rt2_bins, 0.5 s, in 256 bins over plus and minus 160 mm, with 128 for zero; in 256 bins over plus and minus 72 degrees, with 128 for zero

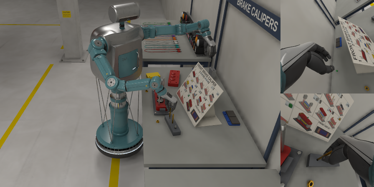R 641 -102 93, 0 0 -100, 89 46 0, 0, tips 15 38 124, 17 56 126, 6 45 63. L 584 386 319, 0 0 -100, -98 18 0, 26, tips 16 -26 124, 24 -67 125, 6 -67 125. Base. Camera 1457 -1223 1074, -59 61 -53, 71 70 1

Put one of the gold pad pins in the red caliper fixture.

0 116 180 170 128 129 135 255 128 128 128 128 128 128 128 128 128 128 128 128 128 128 128 187 128 128 128 128 128 128 128 128 128 128 128 128
